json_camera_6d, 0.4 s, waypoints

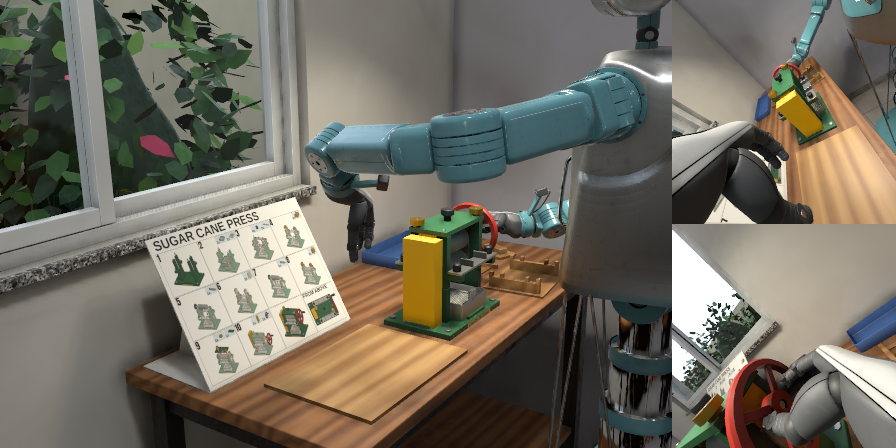R 316 13 1767, -66 24 -71, -74 -11 66, 27, tips 16 26 124, 22 67 125, 5 70 125. L 42 43 1356, 3 97 26, -28 25 -93, 60, tips 15 -9 124, 21 -85 125, 4 -84 125. Base. Camera 647, -2 -97 -26
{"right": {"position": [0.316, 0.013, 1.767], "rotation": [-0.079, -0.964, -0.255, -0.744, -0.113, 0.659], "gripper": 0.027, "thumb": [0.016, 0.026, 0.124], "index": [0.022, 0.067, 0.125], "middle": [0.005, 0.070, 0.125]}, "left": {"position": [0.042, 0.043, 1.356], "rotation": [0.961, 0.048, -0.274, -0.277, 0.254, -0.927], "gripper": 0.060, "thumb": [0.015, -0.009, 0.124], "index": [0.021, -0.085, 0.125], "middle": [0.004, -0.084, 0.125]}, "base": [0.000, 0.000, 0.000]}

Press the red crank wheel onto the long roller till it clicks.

{"right": {"position": [0.307, 0.015, 1.755], "rotation": [-0.078, -0.964, -0.256, -0.744, -0.114, 0.658], "gripper": 0.012, "thumb": [0.022, 0.070, 0.102], "index": [0.020, 0.039, 0.113], "middle": [0.004, 0.053, 0.118]}, "left": {"position": [0.042, 0.044, 1.356], "rotation": [0.961, 0.048, -0.274, -0.277, 0.254, -0.927], "gripper": 0.061, "thumb": [0.016, -0.009, 0.124], "index": [0.021, -0.085, 0.125], "middle": [0.004, -0.084, 0.125]}, "base": [0.000, 0.000, -0.001]}
